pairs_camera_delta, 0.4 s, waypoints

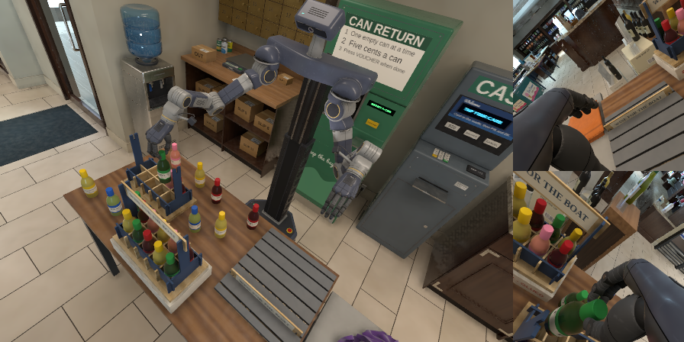R -383 -69 1000, -17 71 68, -62 46 -63, 19, tips 16 27 124, 25 61 125, 6 62 126, -10 42 56, -22 41 51. L 269 127 912, -29 82 50, 54 -29 79, 96, tips 15 12 123, 21 -106 124, 4 -106 125, -13 -107 122, -28 -104 102. Base. Camera 1013, 15 -72 -67

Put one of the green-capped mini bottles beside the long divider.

R: position x=-8 y=+98 z=+79 grip=-15 thumb thumb_x=+2 thumb_y=+23 thumb_z=-7 index index_x=-3 index_y=-12 index_z=-4 middle middle_x=-1 middle_y=-12 middle_z=-5 ring ring_x=+0 ring_y=+0 ring_z=+0 little little_x=+1 little_y=-1 little_z=+0 | L: position x=+0 y=+0 z=+0 | base forward=+0 left=+0 turn_left=+0.0
